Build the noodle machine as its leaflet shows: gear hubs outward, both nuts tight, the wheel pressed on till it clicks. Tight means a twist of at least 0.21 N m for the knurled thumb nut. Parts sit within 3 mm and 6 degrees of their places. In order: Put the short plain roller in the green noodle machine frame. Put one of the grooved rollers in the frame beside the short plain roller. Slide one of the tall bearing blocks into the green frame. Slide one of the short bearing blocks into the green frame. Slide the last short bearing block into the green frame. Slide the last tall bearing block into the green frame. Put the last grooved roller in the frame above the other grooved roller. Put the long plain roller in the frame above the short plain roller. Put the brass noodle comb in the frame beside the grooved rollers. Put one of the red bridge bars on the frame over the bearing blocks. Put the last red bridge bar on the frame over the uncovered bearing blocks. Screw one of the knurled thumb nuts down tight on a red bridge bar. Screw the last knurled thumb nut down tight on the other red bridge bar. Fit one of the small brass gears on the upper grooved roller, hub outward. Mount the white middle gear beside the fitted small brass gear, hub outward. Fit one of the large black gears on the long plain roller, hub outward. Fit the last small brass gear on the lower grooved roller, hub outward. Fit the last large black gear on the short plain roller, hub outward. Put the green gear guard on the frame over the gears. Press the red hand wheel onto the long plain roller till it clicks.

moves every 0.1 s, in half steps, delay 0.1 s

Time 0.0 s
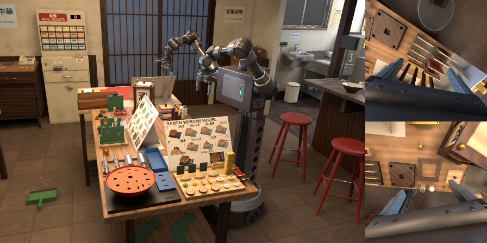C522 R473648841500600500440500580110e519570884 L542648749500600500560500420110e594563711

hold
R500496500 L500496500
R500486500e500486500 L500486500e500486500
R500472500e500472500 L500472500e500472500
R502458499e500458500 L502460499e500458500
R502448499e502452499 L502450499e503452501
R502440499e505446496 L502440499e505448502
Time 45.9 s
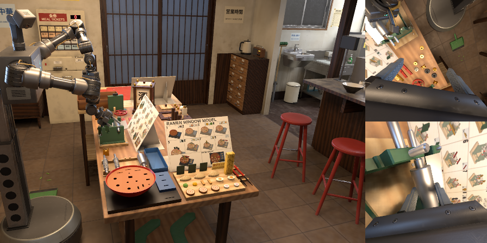C522 R395708723572565524561424520043e372623662 L342654762499600500408500539110e311553806

hold
hold
R497496499501500497500
hold
hold
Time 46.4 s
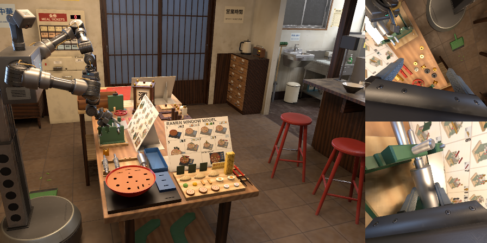C522 R395709723572565524561424520043e372624662 L342654762499600500408500539110e311553806

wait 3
R500498500
R500500500502500499500
R501502502
R498504501502498499500
R498506501502498499500
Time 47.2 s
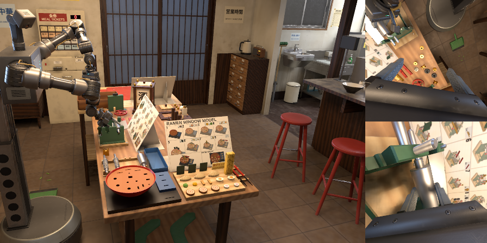C522 R395709723572564525561424520043e372624662 L342654762499600500408500539110e311553806

R497506499
R499506498
R497506499
R498508501
R500508500
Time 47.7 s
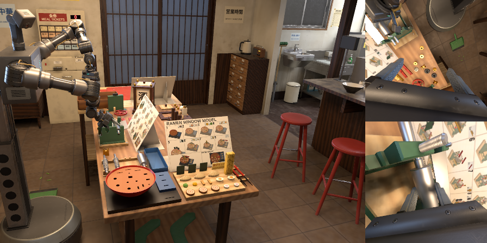C522 R395712723572564525561423520043e372625662 L342654762500600500408500539110e311553806

R500506500
hold
hold
hold
R500498500500500500500
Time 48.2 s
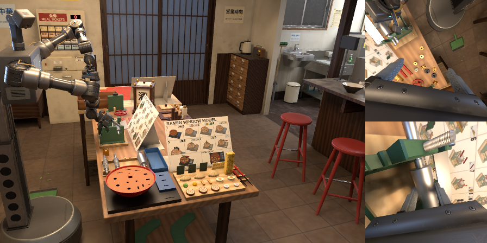C522 R395713723573564526561423519043e371626662 L342654762500600500408500539110e312553806

hold
hold
hold
R497496499
hold
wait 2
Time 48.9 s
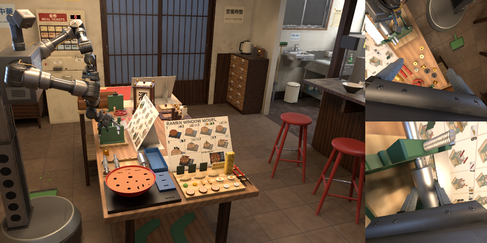C522 R395713723572564526561423519043e371626662 L342654762499600500408500539110e311554806

R500496500501500497510
R500500500500500500507
hold
hold
hold
hold
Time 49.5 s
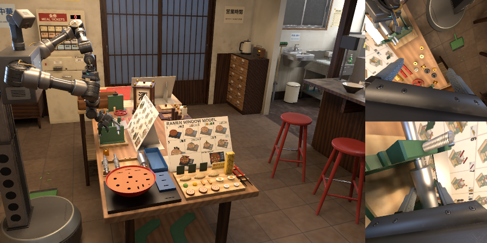C522 R395713723572564526561423519050e371626662 L342654762500600500408500539110e312553806

hold
R497498499
R487490495
R474480489498500501497
R466470486497500503500
R469462483497500508500
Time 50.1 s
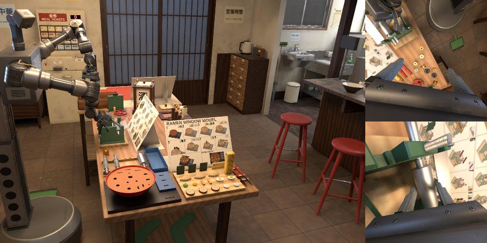C522 R391710722572565525562424520050e372627660 L342654762500600500408500539110e311554806

R475442476495500515500e516476482
R482422466493500525500e530424488
R494402444487500536500e544362475
R504396420482502544500e549322451
R512406393477502555500e548332407
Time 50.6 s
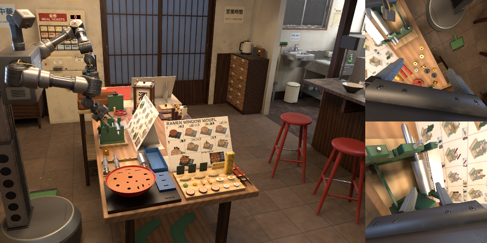C522 R386696715561576523572435524047e377615656 L342654762500600500408500539110e312554806

R514428373477500559500e537376365
R515460359480500560500
R518490350480500556500
R517518352483500548500
R516538355486500540500
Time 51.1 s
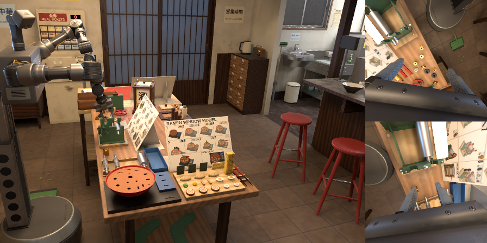C522 R390682682518598506593481531047e386590621 L342654762500600500408500539110e311554806

R513554360490500528500e493528390
R514562362494500518500e487530395 L498500501e500498500
R515570368498500510500e481544397
R515578370
R517582374
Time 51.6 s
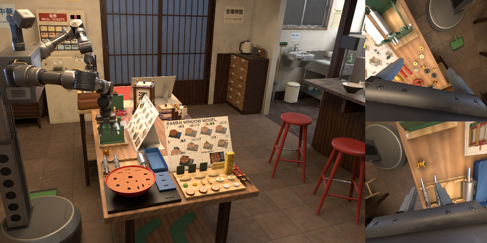C522 R393694652500600500595500532047e383597600 L342654762500600500408500539110e311553806

R516580381
R514574397499500498500
R512566419
R509554449
R505542474
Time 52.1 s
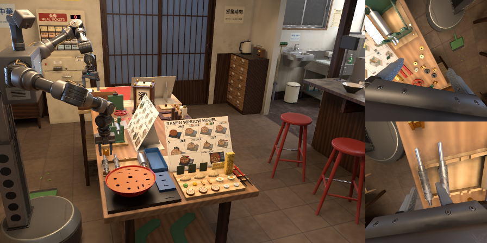C522 R397713626499600500595501532047e376608581 L342654762500600500408500539110e311553806

R501524493
hold
hold
R500498500
hold
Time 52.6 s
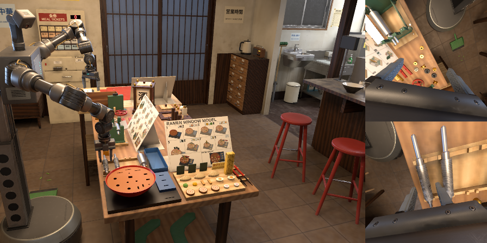C522 R398719623500600500595501532047e375611580 L342654762500600500408500539110e311553806

hold
hold
R498516501
R496532502500502500500e503514512
R496542500
R500538500
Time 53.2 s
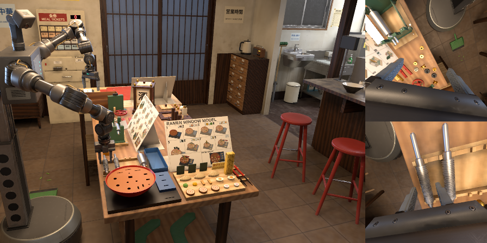C522 R397723623500600500595501531047e376613581 L342654762500600500408500539110e311553806

R499524498
hold
hold
R498500501499500498460
R500500500499500498460
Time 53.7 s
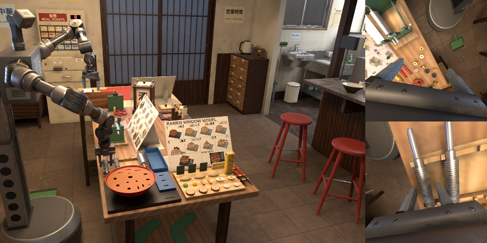C522 R397727622500600500595500531047e376616583 L342654762500600500408500539110e311553806

R500500500500500500460
R500500500500500500470
hold
hold
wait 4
R500478500
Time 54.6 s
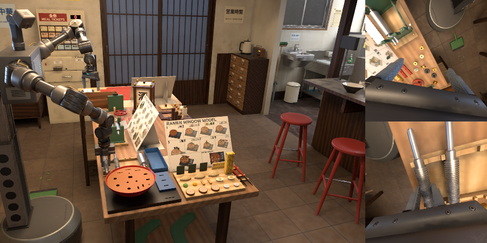C522 R397727622500600499595500531027e376616583 L342654762500600500408500539110e311553806

R500456500
R498430510
R488418522
R474410552
R460408581e521454535
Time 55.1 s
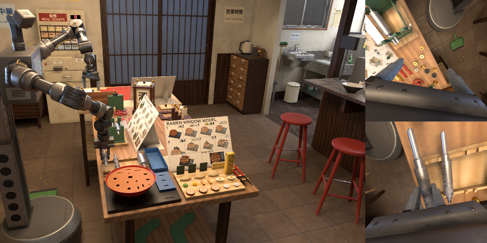C522 R396714625500600499595500531027e376610580 L342654762499600500408499539110e311553806

R452414609502500499500e529458559
R451422622503500497500e533458579
R452430630504500494500
R457436637502500490500
R462442639504500490500
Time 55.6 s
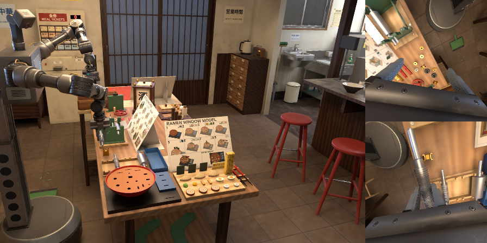C522 R385696651504600501595496531027e382600594 L342654762499600500408499539110e311553806

R466448642504498488500e519472635 Le500502500
R473456643505498487500e507456648
R477462648505498487500e496452658
R481474648505500487500e485468651
R483484648505500487500e474490647
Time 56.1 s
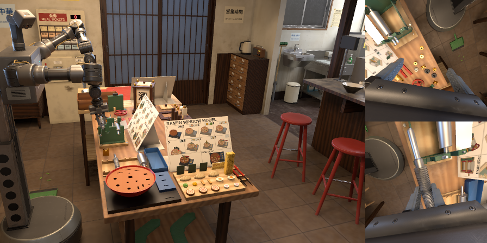C522 R379686686514599504594485531027e385592628 L342654762499600500408499539110e311554806

R490500638505500487500e468506632
R493514624505500487500e465520619
R498530594504500490500e470532588
R499544561503498492500e479536559
R501562528
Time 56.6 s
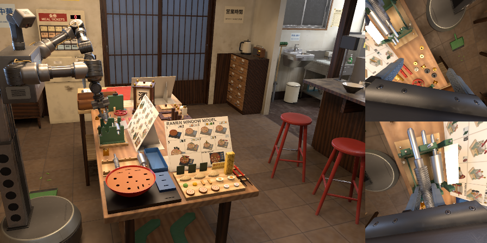C522 R377689716523597507592476530027e378593658 L342654763500600500408500539110e312553806

R503570507e493566509
R501564497502500499500e498560496
R502550495
R502526495
hold
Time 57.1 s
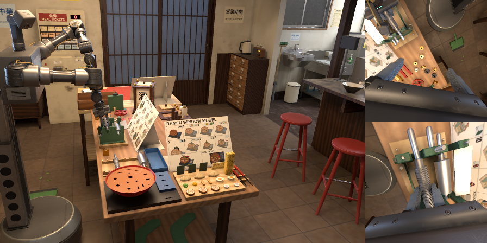C522 R377704718524597508592474531027e376606662 L342654762499600500408500539110e311554806

hold
hold
hold
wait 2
R498496501
R498500501
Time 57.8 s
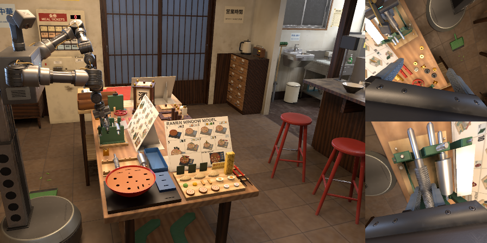C522 R377705718524597508592474531027e376607662 L342654762499600500408500539110e311554806

R497504499500502500500
R499508498
R499508498
R497508499
R497508499
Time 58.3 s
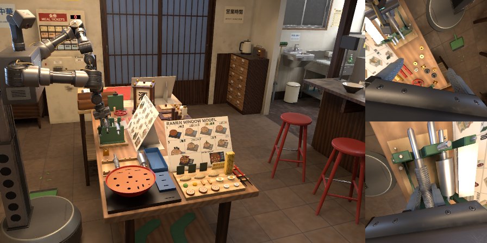C522 R377707717524597508592474530027e376609662 L342654762500600500408500539110e311554806

R498508501
R500506500
R500506500
R499506498
R499504498
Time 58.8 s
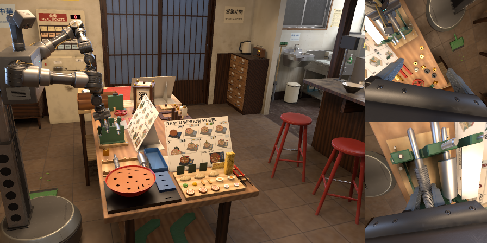C522 R377709718524597508592474530027e375611662 L342654762500600500408500539110e311554806

hold
hold
hold
R500496500500500500500
hold
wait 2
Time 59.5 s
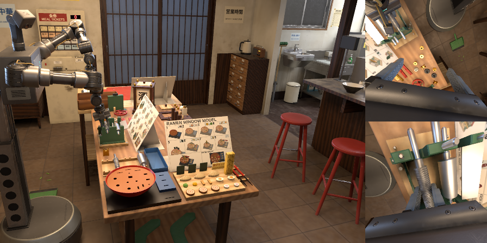C522 R377709718525597508592474530027e375611662 L342654762500600500408500539110e311554806

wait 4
R500500500500500500510
R500500500500500500506
hold
hold
hold
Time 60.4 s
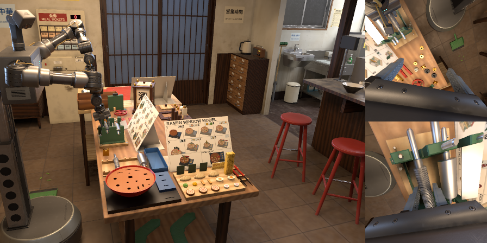C522 R377709718525597508592474530033e375611662 L342654762500600500408500539110e311554806

hold
hold
R494484496
R490468496
R489456494500504500500
R488452488501510502511
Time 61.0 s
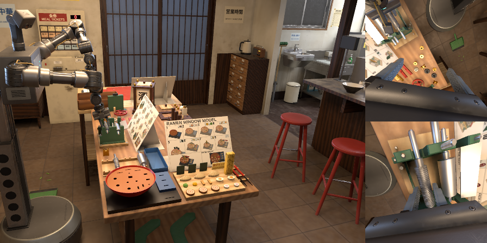C522 R376707717525597508592474530033e376609662 L342654762500600500408500539110e311554806

R488444470504522505500
R491438447508534508500e524448453
R498442416510552513500e529440429
R504452394510568518500e530436412 Le500500500
R509472380510582520500e529454397
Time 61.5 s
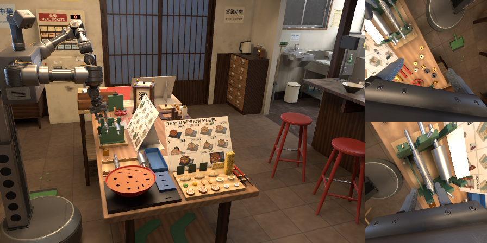C522 R374693708522597507597477508044e380599653 L342654762500600500408500539110e311554806

R515492379510588520500e524480386
R523518384508590518500
R532540394506590519500
R540560410503586518500
R546576423502582514500
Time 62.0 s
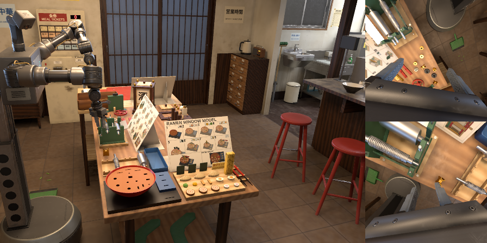C522 R378693681511599504581494441044e386597627 L342654762500600500408500539110e311554806

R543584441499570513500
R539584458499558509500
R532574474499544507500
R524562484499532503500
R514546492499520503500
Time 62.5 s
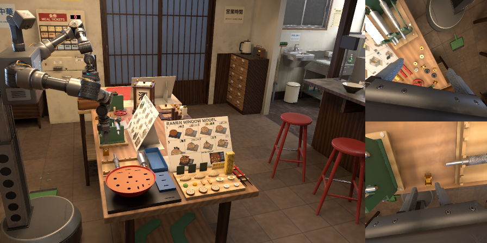C522 R388712667501600500537500407044e385612615 L342654762500600500408500539110e311554806

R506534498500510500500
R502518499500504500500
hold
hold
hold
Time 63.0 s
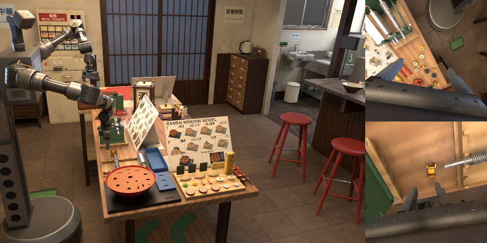C522 R390719666500600500528500404044e384617615 L342654762500600500408500539110e311554806

hold
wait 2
R500486500500500500490
R502474499500502500500
R515470494500512500500
R528476489500520500500
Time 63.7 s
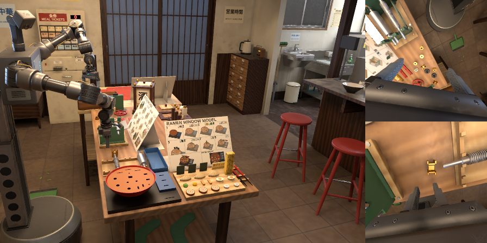C522 R391716666500600500526500403034e384615614 L342654762500600500408500539110e311554806

R539492484500524500500
R539510484500522500500
R528522489500516500500
R513524495
R504516498
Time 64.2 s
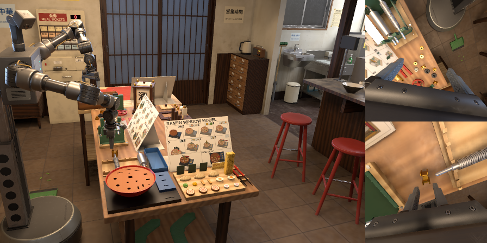C522 R398718663500600500511500401034e384617613 L342654762500600500408500539110e311554806

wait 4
R500500500
hold
hold
R500516500500502500500
R500534500500504500500
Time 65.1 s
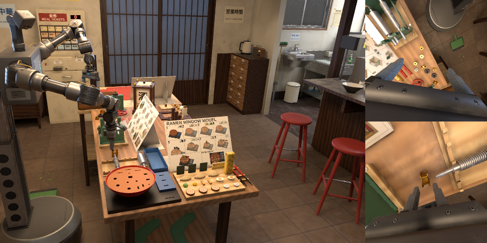C522 R398718663500600500511500401034e383617613 L342654762500600500408500539110e311554806

R499544498e493524509
R500538500e493522509
R500524500502500499500e497512508
hold
hold
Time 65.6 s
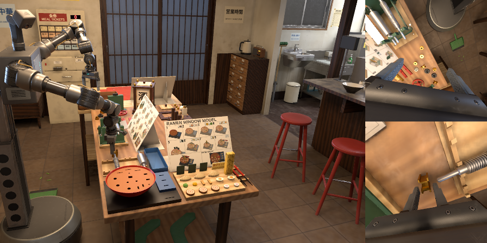C522 R398727663500600500509500400034e382622615 L342654762500600500408500539110e311554806

R500498500500500500466
hold
hold
hold
hold
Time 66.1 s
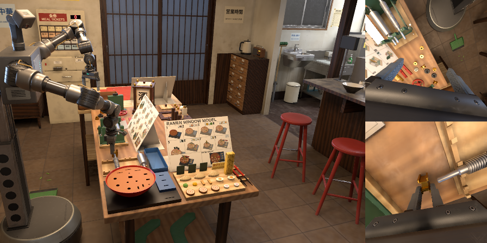C522 R398727662500600500509500400022e382622615 L342654762500600500408500539110e311554806

hold
R500482500
R499460503500498500500
R504432514500496500500
R507414527500492500500
R513396551500488500500
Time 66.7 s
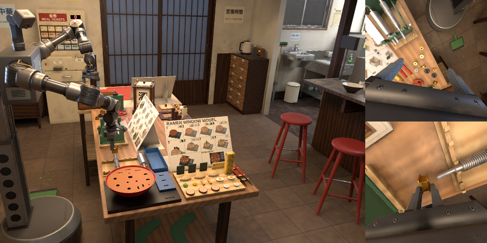C522 R399718664500600500511500401022e383618614 L342654762499600500408500539110e311554806

R515388574500486500500e513428553
R514390592500486500500e510426576
R510394602500486500500e505430591
R501408608500486500500e497442597
R492426607500488500500e489456598
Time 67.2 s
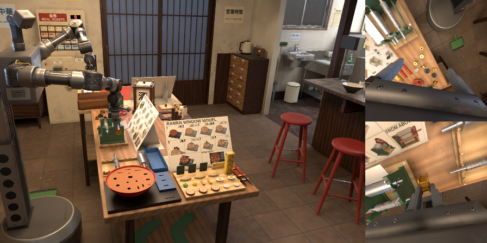C522 R402693683500600501522501402022e386602627 L342654762500600500408500539110e311554806

R483458594500488500500e485476589
R476482579500490500500e484492576 Le498500501
R477506553500492500500e489502552
R483518531499494498500e491516532
R492522512e498516516
